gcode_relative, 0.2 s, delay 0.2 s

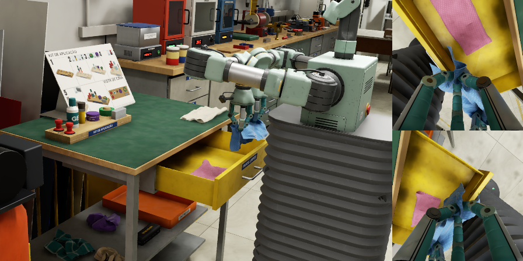R 360 -135 864, -1 0 -100, -100 0 1, 4, tips 0 -4 146, 11 8 146, -11 7 147. L 359 10 864, 0 0 -100, 100 0 0, 4, tips 0 7 147, 9 -7 146, -9 -6 147. Base. Camera -271 1581 1382, 44 -85 -31, -88 -48 6

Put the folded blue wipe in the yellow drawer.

T1 G91 G1 X1.1 Y0.2 Z-16.5 A0.0 B0.0 C0.0 S14.8
T2 G91 G1 X0.7 Y-0.3 Z-16.4 A0.0 B0.0 C0.0 S17.6
